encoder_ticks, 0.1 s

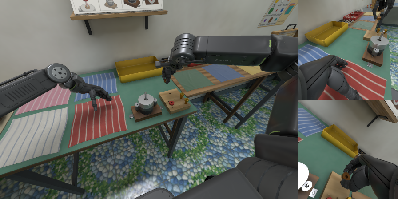R joints 127 60 -119 118 -108 72 -107, 517 -257 156, 0 0 -100, 98 -22 0, 17, tips 13 24 104, 20 53 105, 5 54 105, -9 35 47, -18 35 43. L joints 90 34 -90 81 114 -64 15, 536 50 84, -52 -23 -83, -72 63 28, 81, tips 13 10 103, 18 -89 104, 3 -90 105, -11 -90 102, -24 -88 86. Torso joints 594. Base. Head -20 45. Camera 130 -29 467, 66 -24 -71, -34 -94 0
3497,2728,690,3394,818,2862,830,17,13,24,104,20,53,105,5,54,105,-9,35,47,-18,35,43,3068,2432,1027,2972,3339,1316,2217,81,13,10,103,18,-89,104,3,-90,105,-11,-90,102,-24,-88,86,594,0,0,2048,1820,2559

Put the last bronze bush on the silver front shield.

3505,2699,720,3414,864,2833,768,2,14,33,102,20,48,104,5,50,104,-9,35,47,-18,35,43,3069,2432,1027,2972,3340,1315,2217,81,13,10,103,18,-89,104,3,-90,105,-11,-90,102,-24,-88,86,594,0,0,2048,1821,2558
